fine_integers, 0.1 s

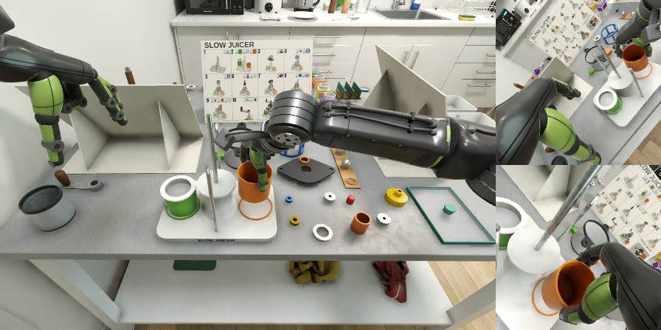R 513 -14 955, -1 0 -100, 94 35 -1, 72, tips 15 3 125, 24 90 125, 6 90 125, -10 43 56, -22 42 51. L 399 227 1140, 0 0 -100, -94 34 0, 95, tips 15 9 124, 23 -98 127, 7 -104 126, -10 -40 66, -21 -39 60. Base. Head 0 41. Camera 107 3 1337, 75 0 -66, 0 -100 0
51339,-1351,95515,-17900,-25752,139,7240,1524,256,12456,2385,8986,12518,585,9007,12516,-1005,4315,5580,-2185,4151,5069,39863,22657,114048,18005,-25734,-77,9540,1509,943,12387,2341,-9841,12654,657,-10353,12553,-957,-4008,6618,-2150,-3921,5963,0,0,0,3,7193

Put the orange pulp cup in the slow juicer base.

51254,-1495,92502,-17902,-25754,32,5790,1537,1657,12536,2308,8238,12531,592,8364,12424,-1018,4340,5571,-2101,4070,5116,39865,22512,114057,18015,-25743,-101,9597,1508,899,12452,2374,-10229,12565,651,-10367,12552,-958,-4018,6572,-2131,-3923,5970,-1,-3,0,-1,7192
